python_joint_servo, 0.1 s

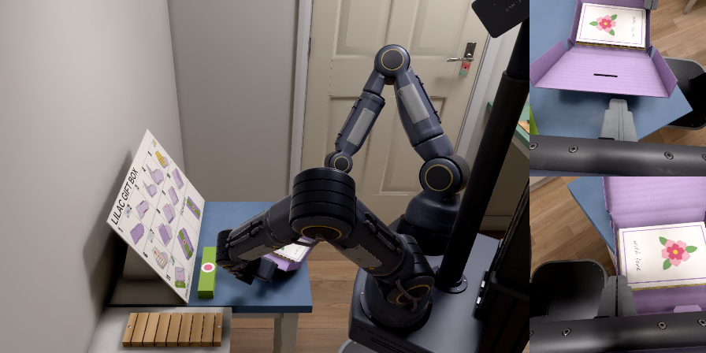R joints 9 42 28 128 -19 12 -60, 329 10 29, -2 57 -82, 100 3 0, 0. L joints 45 25 25 117 6 45 -114, 372 225 61, 2 -58 -82, -100 -3 0, 0. Torso joints 471. Base. Camera -30 903 880, 42 -71 -56, -86 -52 1
right.servo_j([0.150, 0.736, 0.489, 2.239, -0.335, 0.203, -1.052])
right.gripper.move(0.000)
left.servo_j([0.779, 0.439, 0.443, 2.036, 0.099, 0.782, -1.983])
left.gripper.move(0.000)
torso.move(0.471)
base.move(0.000, 0.000, 0.000)

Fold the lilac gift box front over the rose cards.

left.servo_j([0.756, 0.409, 0.456, 2.047, 0.112, 0.792, -1.952])
left.gripper.move(0.004)
